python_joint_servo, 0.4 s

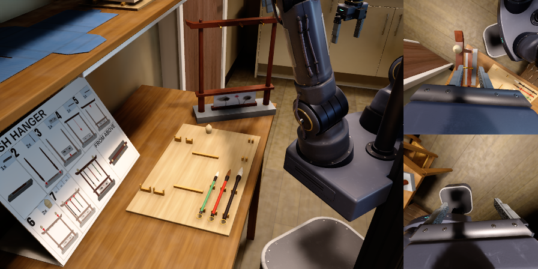R joints -1 2 7 105 -21 76 13, 369 -249 1039, 0 0 -100, 0 -100 0, 110. L joints -2 7 26 78 -7 96 93, 387 135 1204, 4 -28 -96, -92 36 -15, 35. Torso joints 471. Base. Camera -481 884 1498, 71 -42 -57, -51 -86 -1
right.servo_j([-0.010, 0.039, 0.117, 1.841, -0.362, 1.325, 0.226])
right.gripper.move(0.110)
left.servo_j([-0.027, 0.115, 0.447, 1.353, -0.131, 1.675, 1.624])
left.gripper.move(0.035)
torso.move(0.471)
base.move(0.000, 0.000, 0.000)

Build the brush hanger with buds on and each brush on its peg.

left.servo_j([0.014, 0.078, 0.439, 1.395, -0.166, 1.710, 1.265])
